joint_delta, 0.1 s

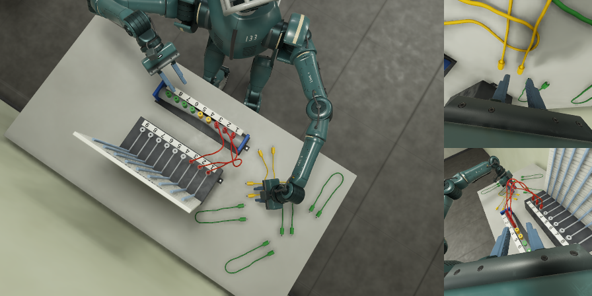R joints 128 57 -80 113 -62 66 12, 403 -112 327, 45 65 -61, 82 -57 0, 34. L joints 105 31 -117 39 -42 75 116, 659 279 64, 19 -43 -88, 91 42 -1, 34. Torso joints 195. Base. Camera 664 131 1187, -12 -4 -99, -32 95 0

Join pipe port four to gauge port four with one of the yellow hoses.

L492504500511497485498500
